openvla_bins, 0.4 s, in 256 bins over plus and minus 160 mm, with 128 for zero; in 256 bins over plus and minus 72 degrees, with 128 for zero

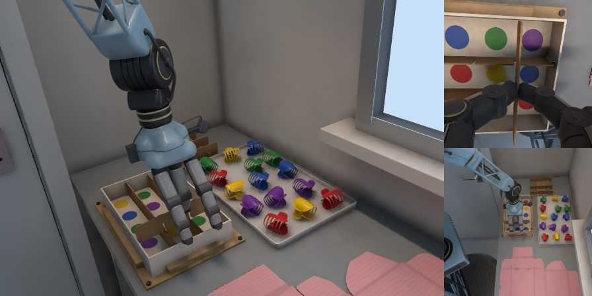R -87 113 756, 17 90 40, 52 26 -81, 0, tips 0 -11 175, 30 95 176, 0 7 177, -30 95 176. Base. Camera 527, -8 -89 -46

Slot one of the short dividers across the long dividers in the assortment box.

131 141 135 126 126 132 0 128 128 128 128 128 128 128 128 128 128 128 128 128 128 128
